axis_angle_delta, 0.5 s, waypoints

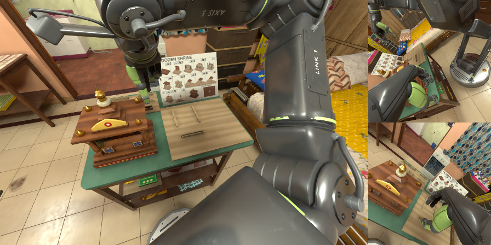R 389 -119 1144, 0 0 -100, 95 -31 0, 37, tips 15 21 124, 24 73 125, 6 73 126, -10 40 66, -21 40 60. L 367 292 1039, -2 1 -100, 23 97 0, 33, tips 15 -23 124, 24 -71 125, 6 -71 126, -10 -40 66, -21 -39 60. Base. Head -34 48. Camera 87 -43 1350, 55 -37 -74, -56 -83 0

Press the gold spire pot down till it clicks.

done
